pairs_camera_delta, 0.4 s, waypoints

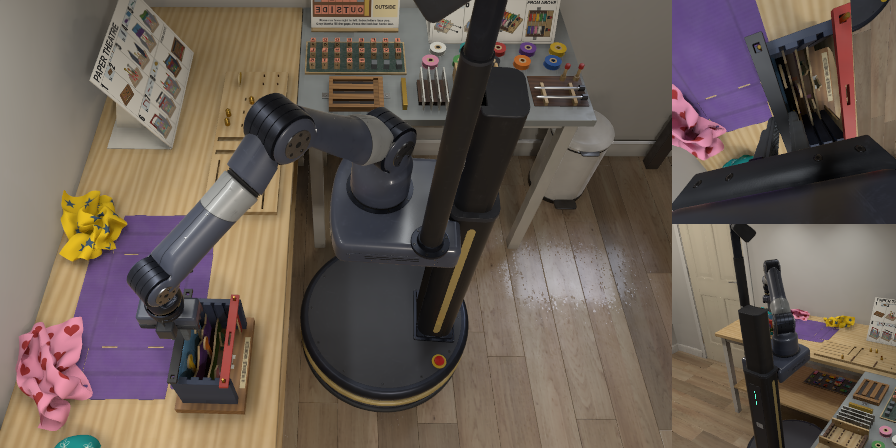R -317 222 1179, -2 56 83, 100 3 1, 17. Base. Camera 1293, 0 -56 -83

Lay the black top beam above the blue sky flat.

position x=+0 y=-1 z=+1 grip=-17 | base forward=+0 left=+0 turn_left=+0.0
